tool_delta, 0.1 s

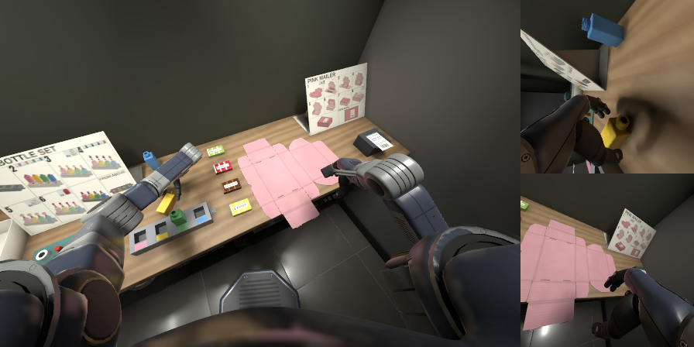R 244 475 292, 0 100 -1, 13 1 99, 68, tips 15 5 125, 24 88 125, 6 89 125, -10 41 66, -21 39 60. L -395 668 351, -13 82 -56, 97 0 -23, 68, tips 15 -5 124, 24 -88 125, 6 -89 125, -10 -41 66, -21 -39 59. Base. Camera 711, 0 82 57, 100 0 0

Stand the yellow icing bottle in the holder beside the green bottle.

R500500500500500500499t500500500i500500500m500500500r500500500l500500500 L503500504500500500501t500500500i500500500m500500500r500500500l499500500 B500500500
